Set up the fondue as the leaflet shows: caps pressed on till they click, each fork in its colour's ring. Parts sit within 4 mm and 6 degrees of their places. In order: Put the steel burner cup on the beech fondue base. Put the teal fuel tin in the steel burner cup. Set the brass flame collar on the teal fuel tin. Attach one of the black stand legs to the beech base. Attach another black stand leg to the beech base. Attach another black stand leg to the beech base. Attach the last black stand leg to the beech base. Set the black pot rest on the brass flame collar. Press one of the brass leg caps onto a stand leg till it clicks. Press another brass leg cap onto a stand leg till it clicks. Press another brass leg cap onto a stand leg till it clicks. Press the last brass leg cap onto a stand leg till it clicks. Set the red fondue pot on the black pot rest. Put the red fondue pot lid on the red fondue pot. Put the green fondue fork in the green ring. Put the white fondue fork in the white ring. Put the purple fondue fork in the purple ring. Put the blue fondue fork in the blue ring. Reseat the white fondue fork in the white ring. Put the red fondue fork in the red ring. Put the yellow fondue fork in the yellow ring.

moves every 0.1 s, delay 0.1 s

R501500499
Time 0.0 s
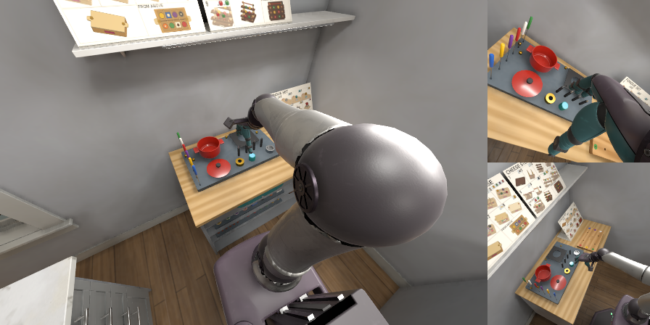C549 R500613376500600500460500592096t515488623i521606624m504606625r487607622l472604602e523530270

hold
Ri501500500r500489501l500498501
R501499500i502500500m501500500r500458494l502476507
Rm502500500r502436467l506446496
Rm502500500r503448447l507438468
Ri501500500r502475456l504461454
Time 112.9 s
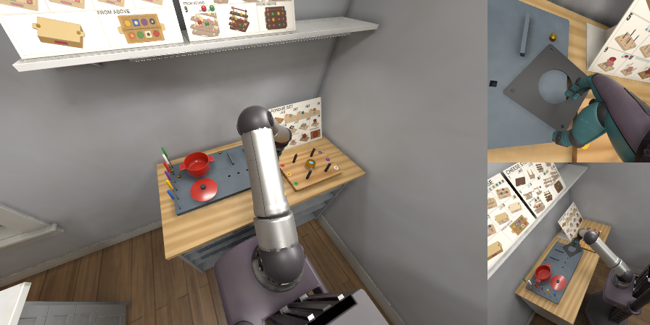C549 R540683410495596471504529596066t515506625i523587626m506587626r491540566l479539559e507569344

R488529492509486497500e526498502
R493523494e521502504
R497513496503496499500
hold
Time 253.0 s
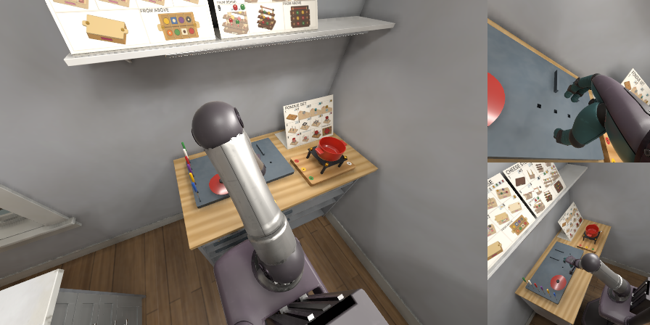C549 R504671389505597524486477596057t515511624i524583625m507583625r490540566l478539560e486550315

R433518488487486501500
R436521489487486501500
R440523490488487501500
R451526492490490501500
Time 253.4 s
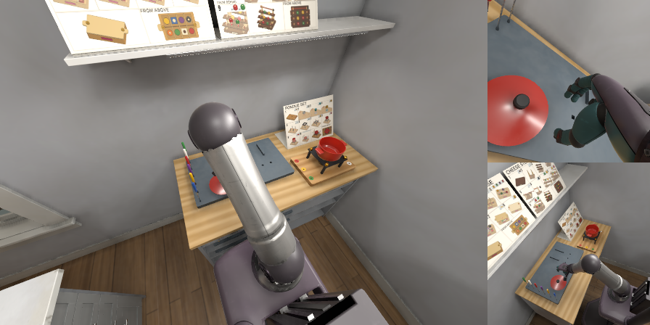C549 R482677385502599510471491595057t515511624i524583625m507583625r490540566l478539560e485550315

R464526493493492501500
R479519495
R491510497498498501500
hold
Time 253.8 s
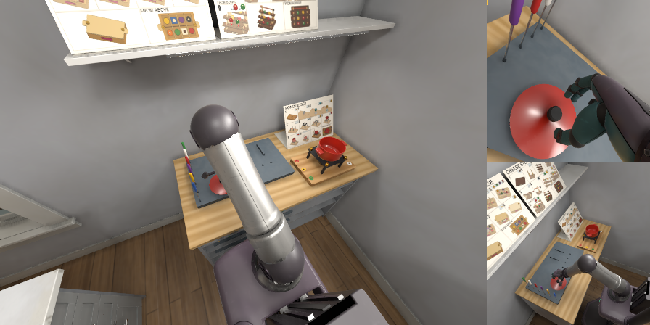C549 R469685383501600501462500592057t515511624i524583625m507583625r490540566l478539560e484554319

hold
hold
hold
hold
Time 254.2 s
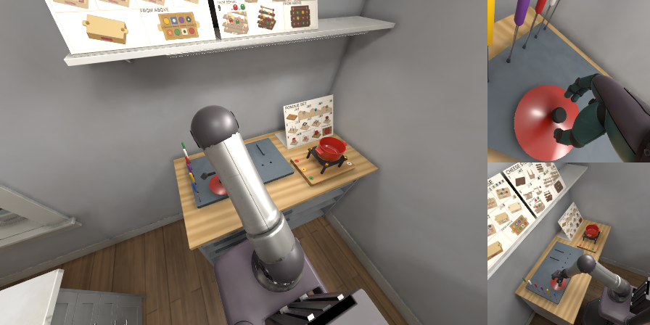C549 R468686383500600500461500592057t515511624i524583625m507583625r490540566l478539560e484555320

R502500500
hold
R503501500
R502500500
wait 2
R500505499t500506500i500495500m500495500
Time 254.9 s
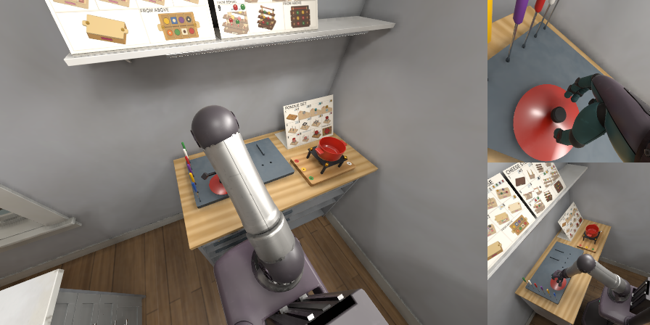C549 R468687383500600500461500592057t515511624i524583625m507583625r490540566l478539560e484555321

R500510498
R500515498i500495500e489512506
R501514498t500504500i500495500m500496500e489513506
R501510499t500504500i500495500m500496500e492509505
